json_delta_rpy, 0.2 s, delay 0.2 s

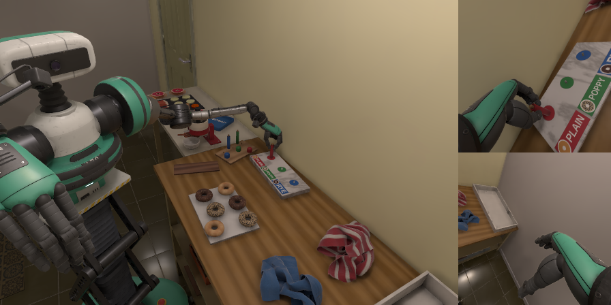R 447 -261 538, 0 0 -100, 100 0 0, 96, tips 15 -12 123, 21 106 124, 4 106 125, -13 107 122, -28 104 102. L 338 756 91, 0 2 -100, -89 -46 -1, 7, tips 16 -36 124, 24 -57 125, 6 -58 124, -10 -43 56, -22 -42 51. Base. Camera 785 -367 841, -44 71 -55, 85 53 0

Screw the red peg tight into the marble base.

{"left": {"position": {"x": -0.4, "y": 0.6, "z": -0.2}, "rotation": {"roll": 0.0, "pitch": 0.5, "yaw": -12.2}, "grip": 0.00}}
